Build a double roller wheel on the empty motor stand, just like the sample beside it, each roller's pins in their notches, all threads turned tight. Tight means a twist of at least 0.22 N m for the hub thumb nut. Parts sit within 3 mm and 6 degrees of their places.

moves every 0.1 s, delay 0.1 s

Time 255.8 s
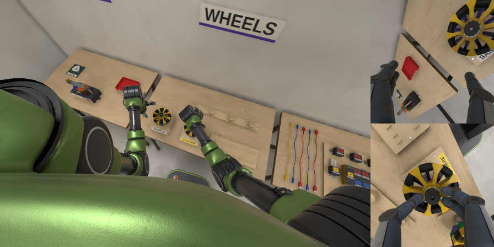C566 R514724345495600494430492429035t500473646i512525646m488525646e541647262 L433703373492583556512556418126t500575645i512426647m488426647e448653270

R500499499501434500500
R501499500501437500500
R501499500501450500500
R501499501501471500500
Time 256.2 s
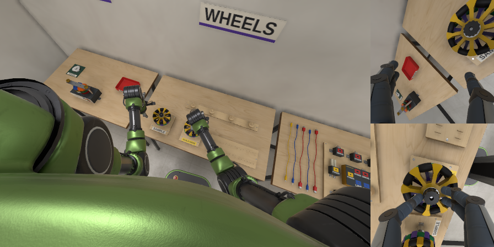C566 R513724345500600492501492400035t500473646i512525646m488525646e546650254 L433703373492583556512556418126t500575645i512426647m488426647e448653271

hold
hold
hold
hold
R500499498t500506499i500495500m500496500
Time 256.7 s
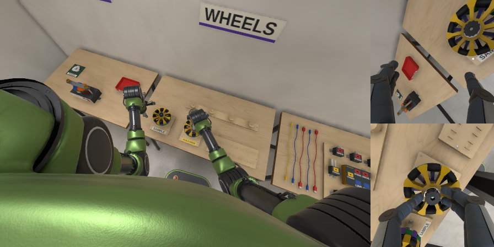C566 R514724346501600493517493402035t500473646i512525646m488525646e547650253 L433703373492583556512556418126t500575645i512426647m488426647e448653270

R500499498500501500500
R500499498500502500500t500505500i500495500m500496500
R500500498500504500500t500499500i500495500m500496500
R501500498500513500500t500499500i500495500m500496500
